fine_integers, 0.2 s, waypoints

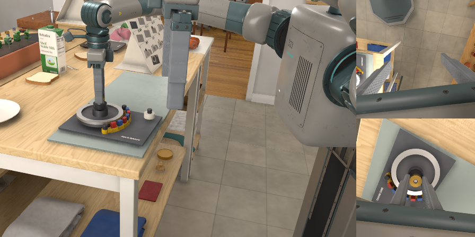R 635 -263 102, 0 0 -100, -2 -100 0, 31. L 459 243 353, 0 0 -100, 0 100 0, 128. Base. Camera 514 784 565, -12 -88 -45, -99 9 7
63522,-26309,10166,31389,-330,-75,3057,45901,24259,35283,25,-31403,-7,12800,0,0,0

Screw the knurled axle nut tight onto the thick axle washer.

63539,-26280,10179,29649,-10267,32,84,45910,24252,35280,25,-31400,-4,12800,3,-2,3
